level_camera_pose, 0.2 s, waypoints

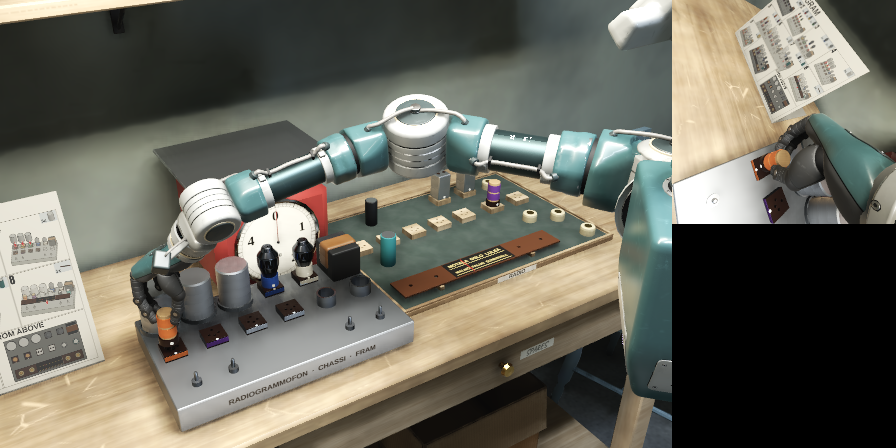R -290 648 878, 1 100 1, -93 0 37, 19, tips 16 27 125, 24 60 125, 5 61 125, -10 43 56, -22 42 51. Base. Camera 779, -1 49 87, 100 3 0
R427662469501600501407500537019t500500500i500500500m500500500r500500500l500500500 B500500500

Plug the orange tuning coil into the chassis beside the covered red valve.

R428664470500600500407500537004t500511497i499495498m500495498l501499500
